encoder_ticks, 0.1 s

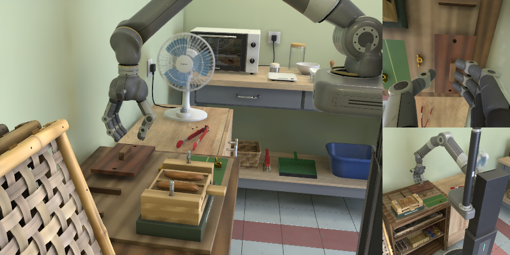R joints -13 52 3 80 -18 57 -3, 687 166 131, 0 0 -100, 100 9 0, 43, tips 0 -37 176, 30 29 178, 0 29 178, -30 29 178. Torso joints 886. Base. Camera 185 1345 545, 24 -92 -30, -96 -26 3
1904,2639,2085,2955,1841,2694,2010,43,0,-37,176,30,29,178,0,29,178,-30,29,178,886,0,0,2048

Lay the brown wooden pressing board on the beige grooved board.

1924,2681,2083,2907,1839,2695,1987,38,0,-33,176,30,28,178,0,29,178,-30,28,178,886,0,0,2048
